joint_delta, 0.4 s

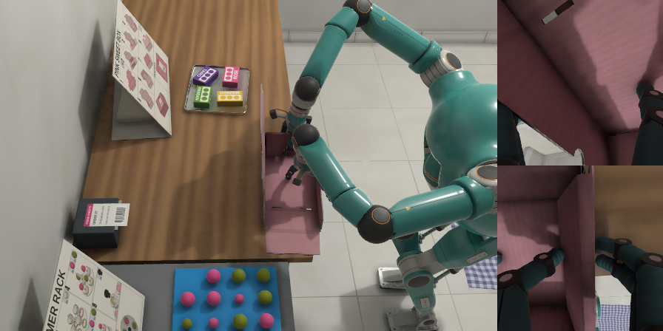R joints 148 55 -118 98 -72 58 -23, 576 -105 828, 19 3 -98, -5 -100 -4, 35, tips 0 -26 145, 12 25 146, -12 25 145. L joints 111 48 -63 89 -80 97 32, 515 55 823, -18 -11 -98, 81 -57 -9, 126, tips 0 76 145, 12 -76 146, -12 -74 147. Torso joints 318. Base. Camera 780 1123 2094, -5 -67 -74, -100 4 3

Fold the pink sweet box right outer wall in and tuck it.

R506459489478495540515477t500508499i500493500m500493500 L500487492478505510493492t500496501i500503501m500501500
